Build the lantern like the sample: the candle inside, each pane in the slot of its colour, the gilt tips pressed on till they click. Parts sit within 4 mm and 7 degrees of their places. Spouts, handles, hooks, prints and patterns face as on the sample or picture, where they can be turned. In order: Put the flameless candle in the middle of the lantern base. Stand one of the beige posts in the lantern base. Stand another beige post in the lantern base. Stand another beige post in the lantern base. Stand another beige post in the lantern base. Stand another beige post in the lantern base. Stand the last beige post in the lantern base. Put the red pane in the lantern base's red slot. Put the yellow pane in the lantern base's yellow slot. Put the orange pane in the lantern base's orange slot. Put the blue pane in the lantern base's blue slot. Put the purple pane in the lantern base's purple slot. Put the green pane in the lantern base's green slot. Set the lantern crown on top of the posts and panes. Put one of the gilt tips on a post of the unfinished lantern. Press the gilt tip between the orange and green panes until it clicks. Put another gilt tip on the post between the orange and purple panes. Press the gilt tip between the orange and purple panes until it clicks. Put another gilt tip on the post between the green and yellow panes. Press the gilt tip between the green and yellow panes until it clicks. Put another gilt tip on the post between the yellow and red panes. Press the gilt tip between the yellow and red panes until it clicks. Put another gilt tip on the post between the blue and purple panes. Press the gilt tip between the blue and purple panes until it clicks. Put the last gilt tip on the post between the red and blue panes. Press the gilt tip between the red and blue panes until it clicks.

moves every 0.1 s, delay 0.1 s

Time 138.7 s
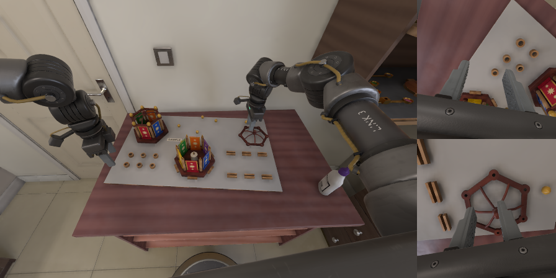C548 R554644396498600500496500600032e572552339 L418619332500600500467500595050e375528294

R517504506501506499500
R511502504
R506501502500502500500
hold
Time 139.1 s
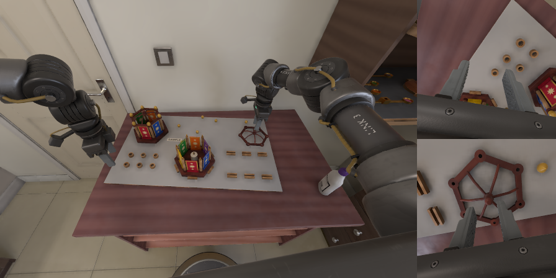C548 R562646399500600500505500600032e572555339 L418619332500600500467500595050e375528294

hold
hold
hold
R500504500
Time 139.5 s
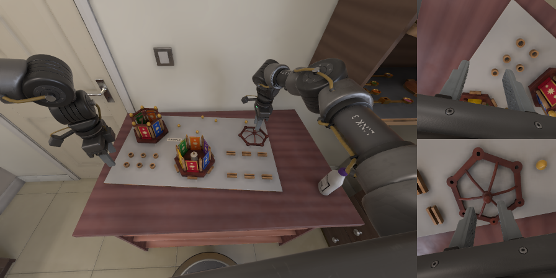C548 R562646399500600500505500600032e572555340 L418619332500600500467501595050e375528294

R500508501
R500516501
R500520502
R500521501
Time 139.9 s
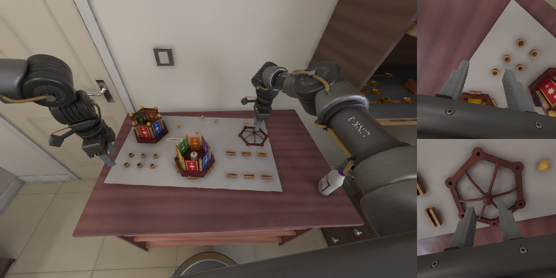C548 R562649399500600500505500600032e570558340 L418619332500600500467500595050e375528295

R500518500
R500513500
R501508500
R501504500
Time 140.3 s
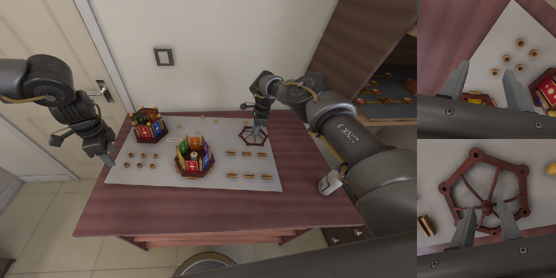C548 R562656399500600500505500600032e567564339 L418619332500600500467501595050e375528294

hold
hold
R500500500500500499468
hold
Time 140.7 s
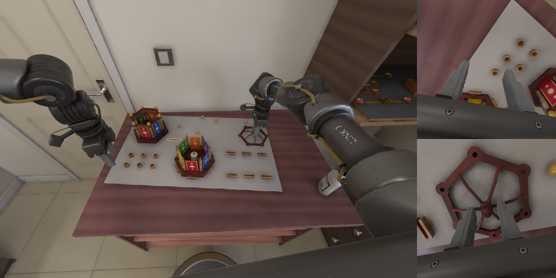C548 R563657399500600500505500600032e567565339 L418619332500600500467500595050e375528294

hold
hold
R499498500
R500494500
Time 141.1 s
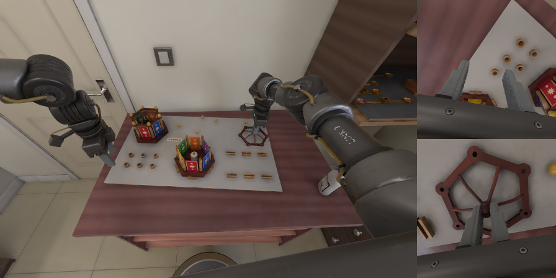C548 R563658399501600500505500600012e566565339 L418619332500600500467501595050e375528294

R500488500
R500478499
R497468498
R489460494
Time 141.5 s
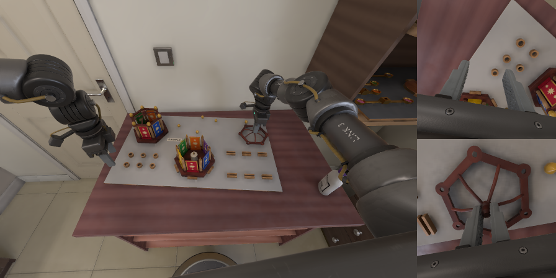C548 R562654399501600500505500600012e568562339 L418619332500600499467501595050e375528294

R479458488
R467460482
R458465478
R453472475
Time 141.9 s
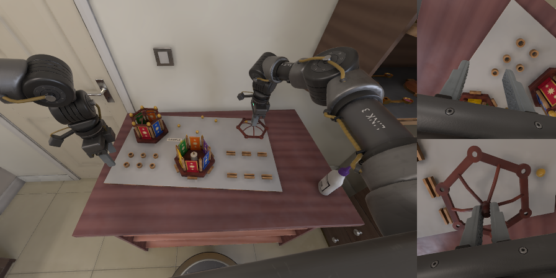C548 R555638396501600500505500600012e573548339 L418619332500600499467501595050e375528294

R451476474500499501500
R449480473
R449483473
R448486472
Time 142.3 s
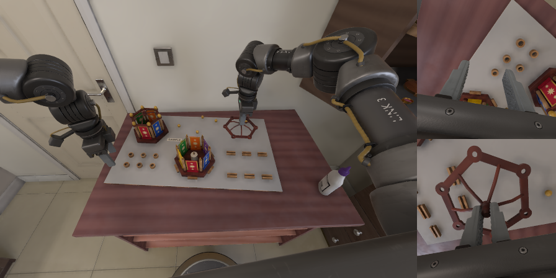C548 R537628386500600501505499600012e572539338 L418619332500600499467501595050e375528294

R447486472e472486498
R447487472
R448489472
R448491472e463491495
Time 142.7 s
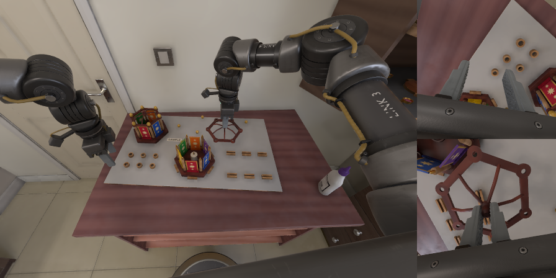C548 R516623375500600501504499600012e561534338 L418619332500600499467501595050e375528294

R449493473e460490493
R451496474e460493492
R456500476500499500500
R464505481
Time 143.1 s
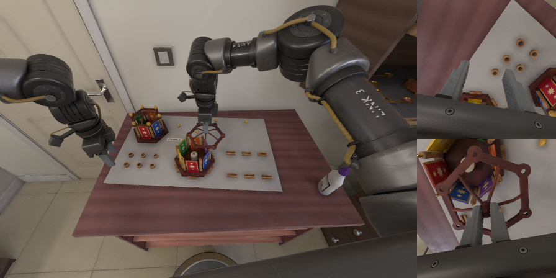C548 R496620365500600500504500600012e547531336 L418619332500600499467501595050e375528294

R474510486
R485512492
R493510496
R498506499
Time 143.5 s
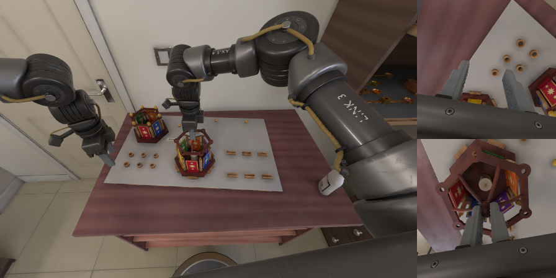C548 R485623359500600500504500600012e538533334 L418619332500600500467500595050e375527294

hold
hold
hold
R501501500
R501502500
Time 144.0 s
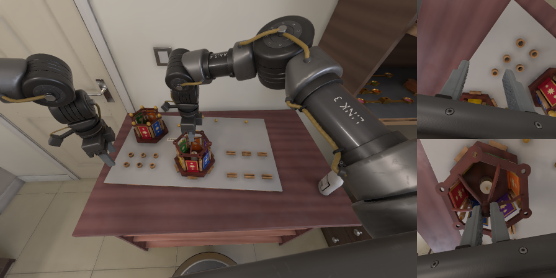C548 R485624359500600500504500600012e537535334 L418619332500600500467500595050e375527294

R501504500
R501505500
R501506500
R500506500
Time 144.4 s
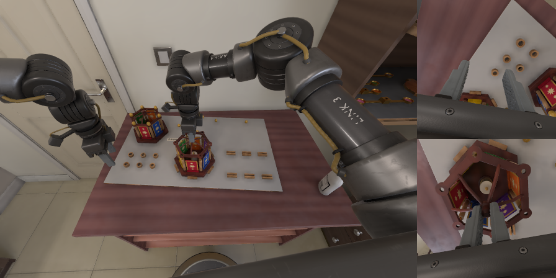C548 R485626359500600500504500600012e537535334 L418619332500600500467501595050e375527294

R500505500
R500505499
R500505499
R500506500
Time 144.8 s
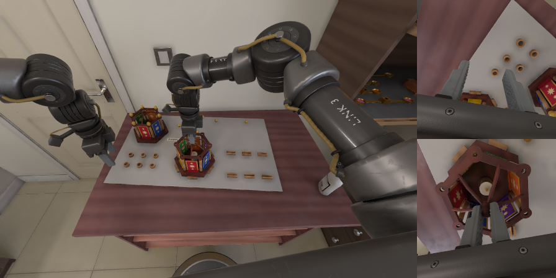C548 R485628359500600500504500600012e537537334 L418619332500600500467501595050e375527294

R500506500
R501506500
R501505500
R501505500
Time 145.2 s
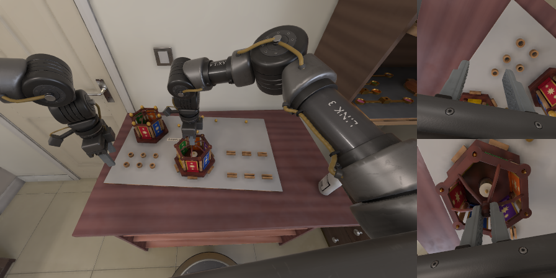C548 R485630359500600500504500600012e537538335 L418619332500600500467501595050e375527294

R500505500
hold
R500500500
hold
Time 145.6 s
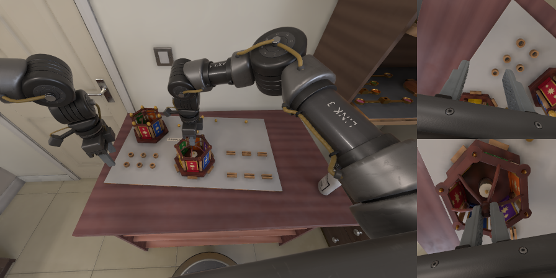C548 R485631359500600501504499600012e537539335 L418619332500600500467500595050e375528295

hold
hold
hold
hold
